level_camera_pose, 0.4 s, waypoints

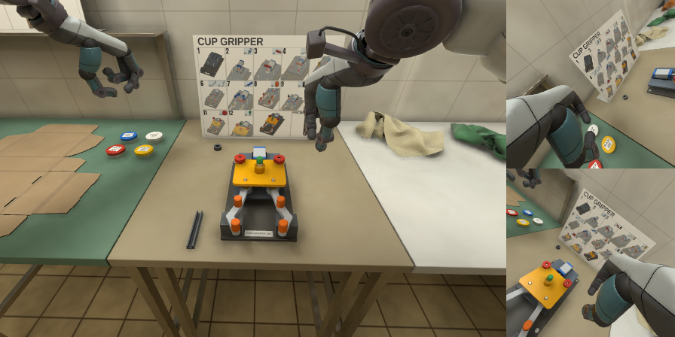R 127 227 412, 1 100 0, -15 0 99, 10, tips 22 37 153, 23 80 155, 9 54 93. L -321 197 565, 0 100 0, -52 0 -85, 8, tips 24 -38 133, 26 -78 136, 8 -54 93. Base. Camera 391, 0 60 80, 100 0 0
R532557353501600500485500599010t500500500i500500500m500500500 L420549391500600500448500415008t500500500i500500500m500500500 B500500500

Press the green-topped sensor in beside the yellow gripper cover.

R552557351500600500485500599010 L419549391500600500448500415007
